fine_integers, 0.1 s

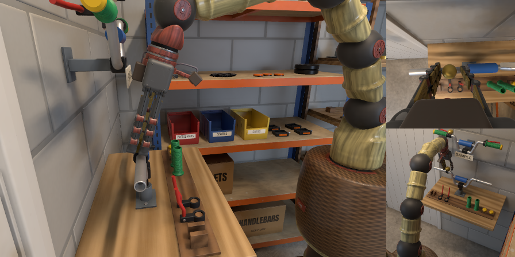R 748 270 243, 31 3 -95, 17 -99 3, 55. Base. Camera 638 769 435, -2 -95 -32, -100 2 0
74783,27008,24275,-30883,-2710,-4960,5550,0,0,0

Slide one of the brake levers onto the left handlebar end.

74772,27061,24278,-30931,-2704,-4986,5552,-7,25,10
